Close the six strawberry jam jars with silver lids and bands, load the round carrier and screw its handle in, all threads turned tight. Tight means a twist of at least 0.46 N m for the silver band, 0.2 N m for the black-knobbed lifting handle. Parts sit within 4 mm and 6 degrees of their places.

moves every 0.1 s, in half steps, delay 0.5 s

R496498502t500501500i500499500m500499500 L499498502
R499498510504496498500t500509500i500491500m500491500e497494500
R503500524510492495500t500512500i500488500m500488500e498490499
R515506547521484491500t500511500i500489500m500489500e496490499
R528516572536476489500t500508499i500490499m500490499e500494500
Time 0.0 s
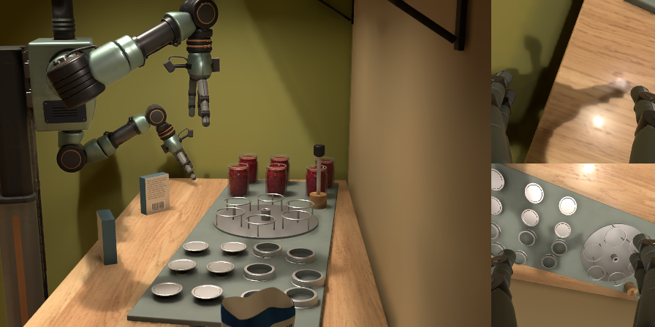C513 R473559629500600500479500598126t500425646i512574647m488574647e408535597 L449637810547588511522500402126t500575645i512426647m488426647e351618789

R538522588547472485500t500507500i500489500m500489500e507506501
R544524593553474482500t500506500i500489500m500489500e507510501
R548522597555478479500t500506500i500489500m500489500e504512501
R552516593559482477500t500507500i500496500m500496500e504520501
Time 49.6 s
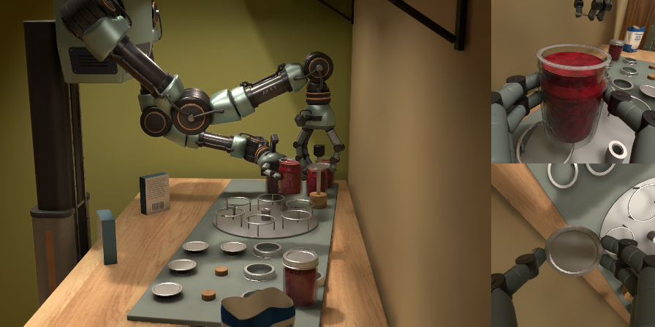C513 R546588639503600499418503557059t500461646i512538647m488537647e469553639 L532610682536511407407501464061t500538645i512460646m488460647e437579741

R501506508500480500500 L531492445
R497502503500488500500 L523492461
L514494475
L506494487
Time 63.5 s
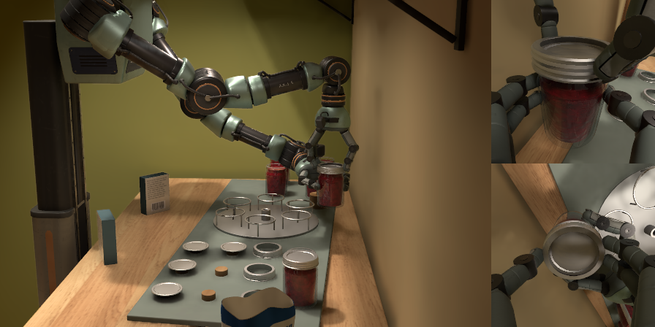C513 R553593650499600499421500561063t500460645i512539647m488540646e474545642 L552607650533512406406500467061t500538645i512461646m488460647e464564724

R497500500498580499500
R497500500498580499500
R497498500498580499500
R497500500498582499500
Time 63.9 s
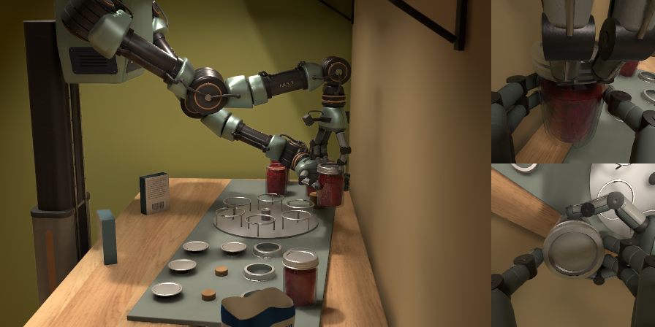C513 R553593650499600499468500595063t500460645i512539647m488540646e474545642 L552607650533512406406499467061t500538645i512460646m488460647e464564724

R497500500498580499500
R497500500498578499500
R497498500498578499500
R496500499498580499500
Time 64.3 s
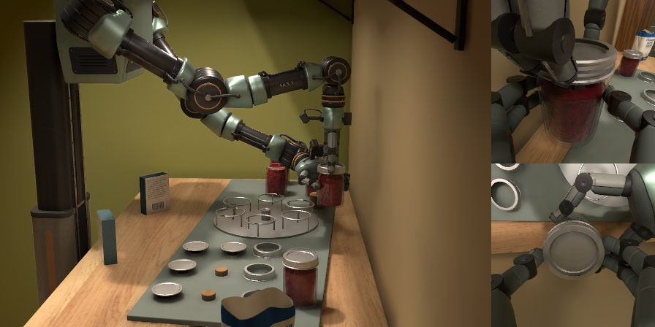C513 R553594650499600499526501596063t500459645i512539647m488540646e474545642 L552607650533512406406499467061t500538645i512460646m488460647e464564724

R496500499498580499500
R497500500500578500500
R497500500500580500500
R497498500499578502500
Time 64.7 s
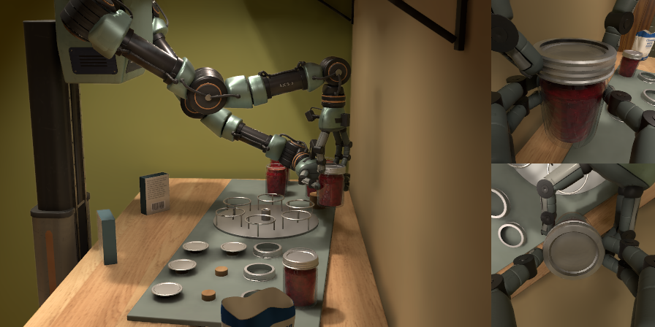C513 R553594650499600499576501565063t500459645i512539647m488540646e474545642 L552607650533512406406499467061t500538645i512460646m488460647e464564724

R496500502499580502500
R496500502498578499500
R496500502498578499500
R497498500500578500500
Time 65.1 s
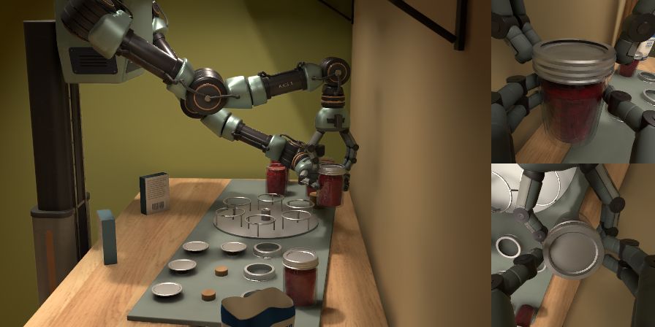C513 R553594650499600499599501511063t500459645i512539647m488540646e474546642 L552607650533512406406499467061t500538645i512460646m488460647e464564724

R496498499500580500500
R496500499500580500500
R497500500500580500500
R497500500500578500500
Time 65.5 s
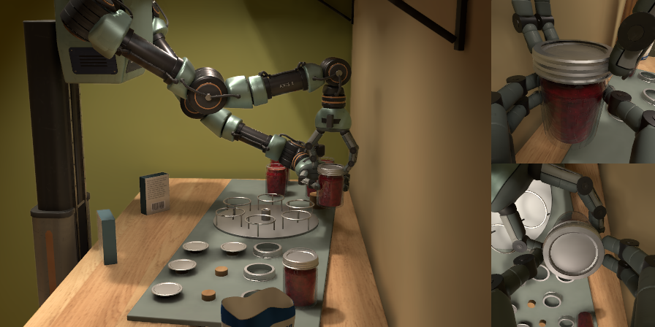C513 R553594650500600499589500454063t500459645i512539647m488540646e474545642 L552607650533512406406499467061t500539645i512461646m488460647e464564724

R497500500498580499500
R494500500498578499500
R494500500500578500500
R496500499500576500500
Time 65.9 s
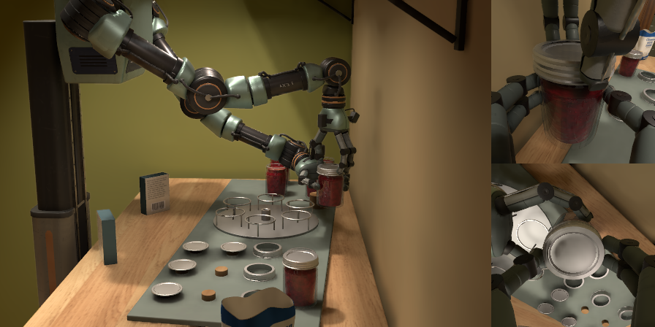C513 R553594650499600499548500412063t500460645i512539647m488540646e475545642 L552607650533512406406499467061t500539645i512461646m488460647e464564724

R497500500500568500500
R497500500500556500500
R497500500500544500500
R494500500500536497500
